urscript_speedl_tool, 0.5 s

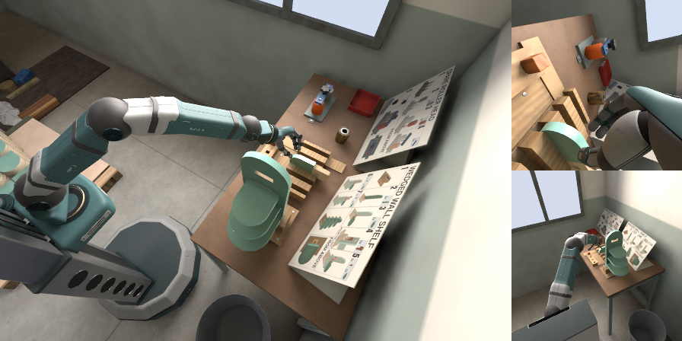R 124 771 520, 46 83 -31, 61 -5 79, 25, tips 15 27 124, 21 67 125, 5 67 125. Base. Camera 900, -1 87 49, 100 2 0

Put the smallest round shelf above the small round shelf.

speedl(in_tool([-0.009, 0.022, 0.012, -0.02, 0.00, 0.01]), a=5)
rq_move(188)
set_thumb([0.000, 0.000, 0.000])
set_index([0.000, 0.000, 0.000])
set_middle([0.000, 0.000, 0.000])
set_base([0.000, 0.000, 0.000])
